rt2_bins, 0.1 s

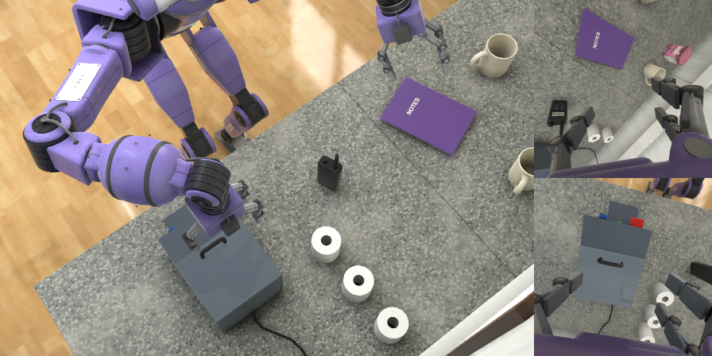R 619 -266 1064, 0 0 -100, 0 100 0, 128. L 592 287 1123, 51 10 -86, 48 79 37, 104. Camera 1072 -406 2370, -34 20 -92, 59 81 -5

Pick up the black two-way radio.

0 127 132 126 135 126 121 10 131 125 129 141 116 108 54
